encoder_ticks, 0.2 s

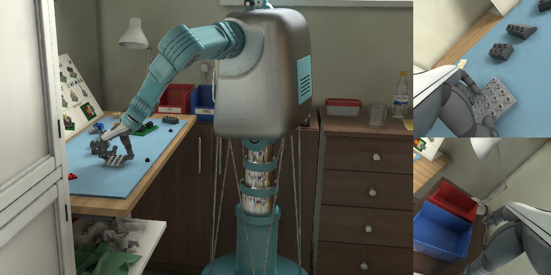R joints -9 59 66 131 82 -109 13, 300 -468 284, 0 0 -100, 100 0 0, 96, tips 15 -12 123, 21 106 124, 4 106 125. L joints 58 100 -98 128 13 -42 94, 319 463 14, 0 0 -100, -93 -37 0, 30, tips 16 -16 108, 16 -78 108, 6 -44 71. Torso joints 332. Base. Camera -590 1696 557, 41 -86 -29, -90 -43 0
1945,2724,2794,3534,2977,812,2193,96,15,-12,123,21,106,124,4,106,125,2707,3191,933,3504,2195,1576,3122,30,16,-16,108,16,-78,108,6,-44,71,332,0,0,2048

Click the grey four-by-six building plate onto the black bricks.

1945,2724,2793,3533,2977,813,2192,96,15,-12,123,21,106,124,4,106,125,2714,3200,979,3555,2253,1527,3071,15,16,-21,107,17,-73,107,6,-44,69,332,0,0,2048
